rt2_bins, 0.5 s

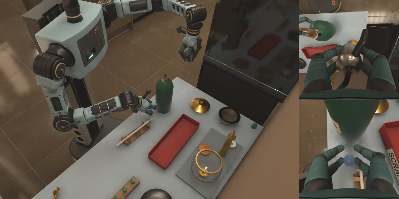R 401 2 82, 30 58 -76, 89 -46 0, 21, tips 19 -18 131, 19 18 131, -19 19 131, -19 -20 131. L 536 186 333, 0 0 -100, 40 91 0, 28, tips 19 22 130, 19 -22 130, -19 -22 130, -19 22 130. Base. Camera 677 -713 1041, -24 60 -76, 93 36 0

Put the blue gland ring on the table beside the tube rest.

0 126 129 98 128 128 128 207 128 128 128 128 128 128 128 127 127 128 130 128 128 128 128 128 128 128 226 128 128 128 128 128 128 128 128 128 128 128 127 128 128 128
